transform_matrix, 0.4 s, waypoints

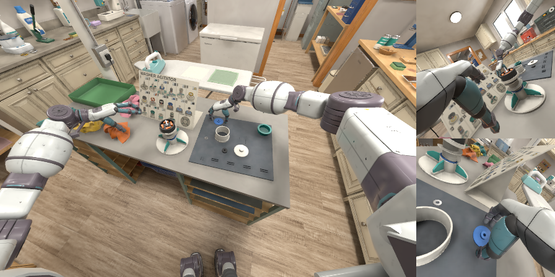R 821 -156 31, 0 0 -100, 49 87 0, 72, tips 21 12 153, 34 104 155, 9 104 154. L 717 345 175, 22 -55 -80, -31 74 -60, 119, tips 21 14 152, 30 -130 154, 6 -130 154. Base. Head -6 52. Camera 148 -8 701, 61 -7 -79, -11 -99 0
right matrix: -0.870 0.493 0.004 0.821 0.493 0.870 -0.001 -0.156 -0.004 0.001 -1.000 0.031; gripper: 0.072; thumb: 0.021 0.012 0.153; index: 0.034 0.104 0.155; middle: 0.009 0.104 0.154
left matrix: -0.923 -0.312 0.225 0.717 -0.384 0.740 -0.552 0.345 0.006 -0.596 -0.803 0.175; gripper: 0.119; thumb: 0.021 0.014 0.152; index: 0.030 -0.130 0.154; middle: 0.006 -0.130 0.154
base: 0.000 0.000 0.000
head: -0.109 0.913

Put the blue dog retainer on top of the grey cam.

right matrix: -0.870 0.493 0.004 0.821 0.493 0.870 -0.002 -0.156 -0.004 0.001 -1.000 0.031; gripper: 0.060; thumb: 0.022 0.018 0.153; index: 0.034 0.096 0.155; middle: 0.009 0.097 0.154
